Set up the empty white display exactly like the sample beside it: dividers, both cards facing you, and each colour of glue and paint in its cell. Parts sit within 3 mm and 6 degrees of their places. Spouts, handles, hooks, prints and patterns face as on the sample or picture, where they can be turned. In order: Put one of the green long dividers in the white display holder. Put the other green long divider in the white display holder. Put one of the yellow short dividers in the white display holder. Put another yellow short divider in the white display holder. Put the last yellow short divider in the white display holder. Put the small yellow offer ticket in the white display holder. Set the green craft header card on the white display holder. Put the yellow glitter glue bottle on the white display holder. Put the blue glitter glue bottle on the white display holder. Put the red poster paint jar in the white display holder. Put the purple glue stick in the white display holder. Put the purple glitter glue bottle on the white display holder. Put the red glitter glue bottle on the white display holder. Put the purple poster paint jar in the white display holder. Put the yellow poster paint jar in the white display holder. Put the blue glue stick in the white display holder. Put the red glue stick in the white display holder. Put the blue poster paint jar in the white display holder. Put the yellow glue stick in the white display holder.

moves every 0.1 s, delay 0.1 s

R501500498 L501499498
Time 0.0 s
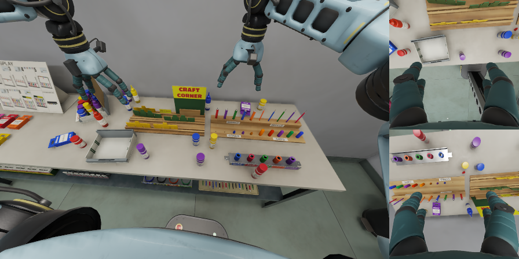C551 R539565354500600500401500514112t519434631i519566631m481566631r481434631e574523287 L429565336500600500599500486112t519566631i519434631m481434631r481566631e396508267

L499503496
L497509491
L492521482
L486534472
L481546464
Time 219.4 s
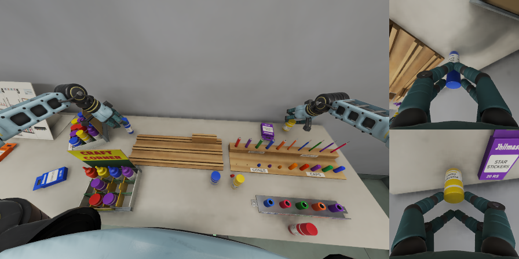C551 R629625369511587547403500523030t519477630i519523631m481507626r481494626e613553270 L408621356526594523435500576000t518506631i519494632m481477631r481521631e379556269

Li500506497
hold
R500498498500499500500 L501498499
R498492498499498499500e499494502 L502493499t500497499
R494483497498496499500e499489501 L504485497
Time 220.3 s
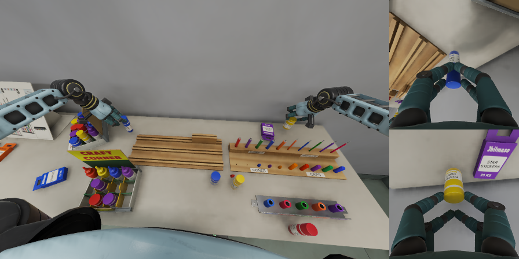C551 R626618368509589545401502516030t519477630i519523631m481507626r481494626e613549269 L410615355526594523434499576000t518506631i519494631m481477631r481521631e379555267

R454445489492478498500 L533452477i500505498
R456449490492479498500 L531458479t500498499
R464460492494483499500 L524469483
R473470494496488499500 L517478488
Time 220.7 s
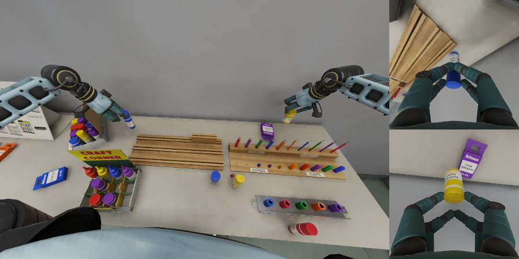C551 R613602365503592539400505494030t519477630i519523631m481507626r481494626e614541267 L420601349526594524434499575000t518506631i519493631m481477631r481521631e377552264

R484482495 L511486493i500504498
R490489497499496500500 L506491495
L504495497
hold
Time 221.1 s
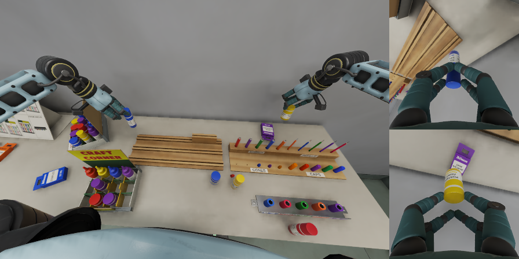C551 R606595363500593536401506484030t519477630i519523631m481507626r481494626e613538267 L424595346526594523434499576000t518506631i519494631m481477631r481521631e377552264

hold
hold
L500499499
Lt500498499
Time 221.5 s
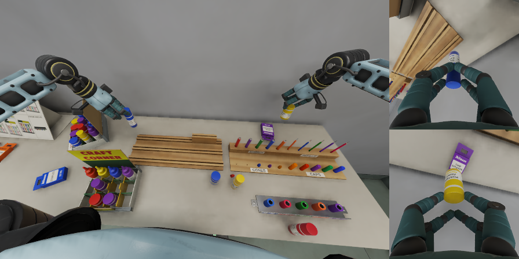C551 R605595363499593536402506483030t519477630i519523631m481507626r481494626e613538267 L424595346526594523435500576000t518506631i519494631m481477631r481521631e377552264

hold
hold
hold
hold
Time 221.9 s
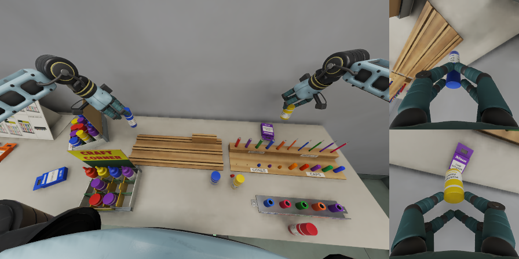C551 R605595363499593536402506483030t519477630i519523631m481507626r481494626e613538267 L424595346526594523435500576000t518506631i519494631m481477631r481521631e377552264

hold
B497503500
B491509500
Ri500478492 B483518500
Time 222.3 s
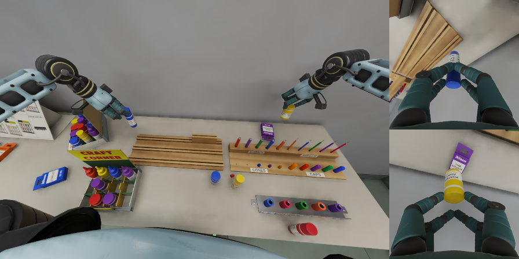C551 R605595363499593536402506483030t519477630i519523631m481507626r481494626e613538267 L424595346526594523435500576000t518506631i519494631m481477631r481521631e377552264

B476527500
B468535500
Li500503498 B462542500
B458547500
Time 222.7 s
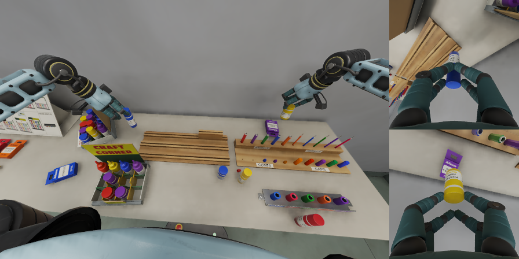C552 R605595363499593536402506483030t519477630i519523631m481507626r481494626e612538266 L424594345526594523435500576000t518506631i519494631m481477631r481521631e376552263

Lt500499499 B455550499
R499499499 B453551499
B453552500
Lt500498499 B454550500
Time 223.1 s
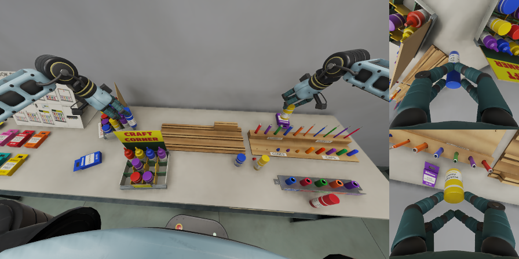C551 R605595363499593536402506483030t519477630i519523631m481507626r481494626e613538267 L424595346526594523435500576000t518507630i519493630m481477631r481521631e377552264

B457547500
B461542500
B467537500
B474529500
